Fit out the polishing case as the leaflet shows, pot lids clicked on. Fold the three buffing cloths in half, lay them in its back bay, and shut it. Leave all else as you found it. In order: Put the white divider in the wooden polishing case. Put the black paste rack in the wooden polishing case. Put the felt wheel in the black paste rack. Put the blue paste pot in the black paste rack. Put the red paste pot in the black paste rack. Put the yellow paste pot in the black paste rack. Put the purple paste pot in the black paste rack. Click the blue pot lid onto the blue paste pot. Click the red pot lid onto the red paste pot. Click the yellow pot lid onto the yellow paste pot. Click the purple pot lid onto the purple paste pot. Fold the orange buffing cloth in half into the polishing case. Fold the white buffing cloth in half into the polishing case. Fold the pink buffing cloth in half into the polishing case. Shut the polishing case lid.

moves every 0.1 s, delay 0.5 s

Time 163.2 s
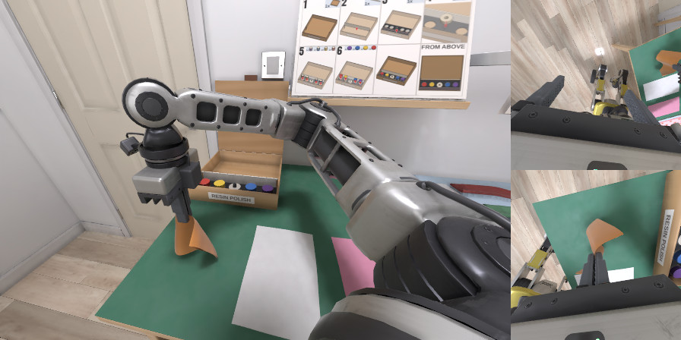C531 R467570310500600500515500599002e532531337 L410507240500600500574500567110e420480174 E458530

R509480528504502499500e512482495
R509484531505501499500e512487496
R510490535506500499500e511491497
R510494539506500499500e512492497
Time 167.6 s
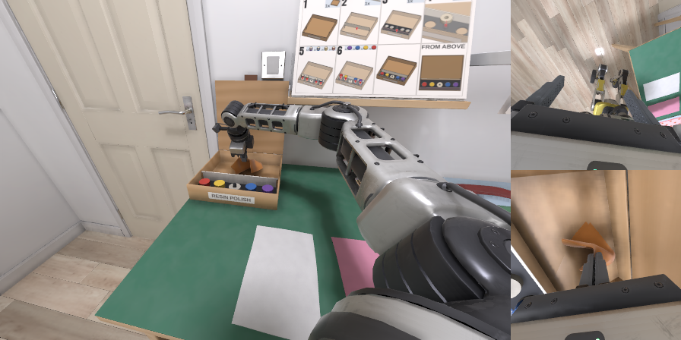C531 R492582400509589545516455588002e548532338 L410507240500600500574500567110e420480174 E458530

R497501494499500500500
R495501491498500500500
R494502489497500501500
R494502488497500501500
R494502488497500500500
R494502488497500500500e497497500
R494502489497500501500e498497500
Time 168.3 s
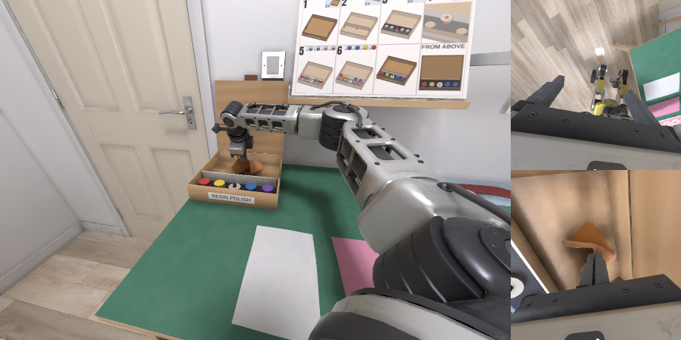C531 R492582399509589544516455588002e548532338 L410507240500600500574500567110e420480174 E458530

R495501492498500501500e498498500
R497501494
R499500497499500500500
R500500499
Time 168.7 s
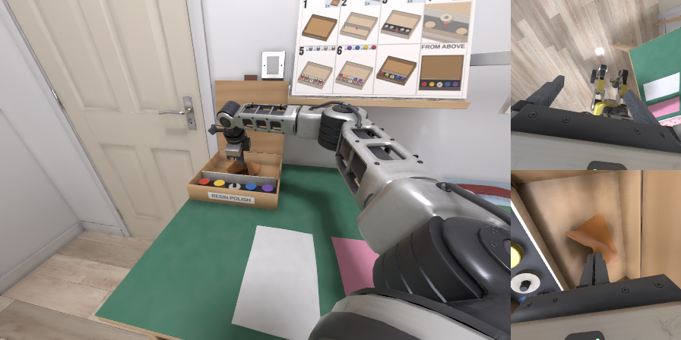C531 R489583394508591540517459590002e548532338 L410507240500600500574500567110e420480174 E458530

hold
hold
hold
R498501500499500500500
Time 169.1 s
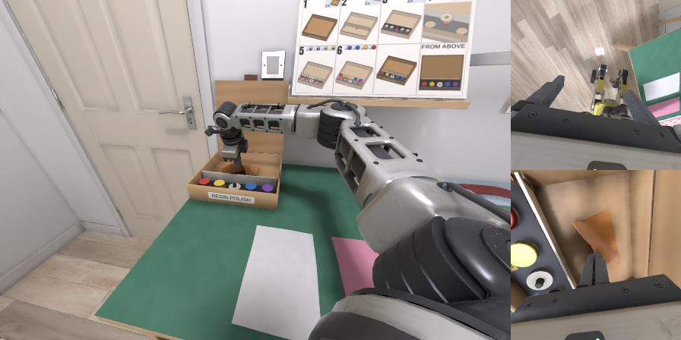C531 R487583390507592537517462591002e547531338 L410507240500600500574500567110e420480174 E458530

R497503499498500500500
R495505498497500501500
R494506497496500501500
R494507497495500501500
R494507498495500501500
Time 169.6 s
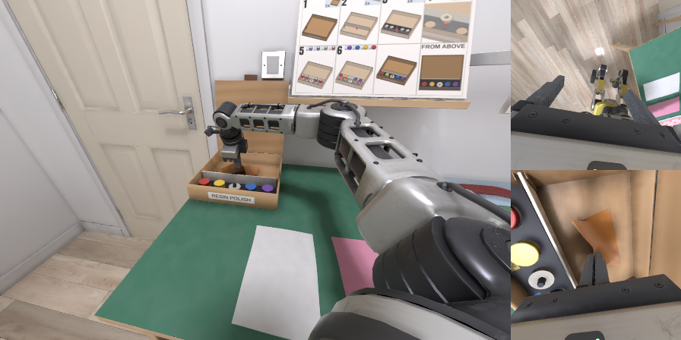C531 R486583390507593537517463591002e547531338 L410507240500600500574500567110e420480174 E458530

R495507497495500501500
R496508497495500501500
R498509497495500501500
R498509497495500501500
